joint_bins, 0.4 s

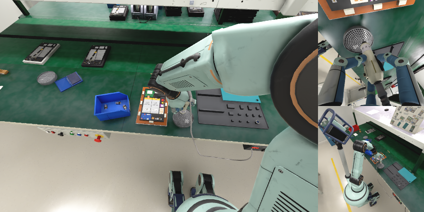R joints -34 13 117 -46 52 104, 389 128 121, 25 -40 -88, 73 -53 44, 31, tips 0 -20 145, 20 13 145, -22 14 145. Torso joints 160. Base. Head 5 58. Camera 50 216 636, 53 5 -85, 9 -100 0

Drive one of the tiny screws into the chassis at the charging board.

129 127 128 128 128 127 28 128 128 128 128 128 128 128 128 128 128 128 128 128 128 128
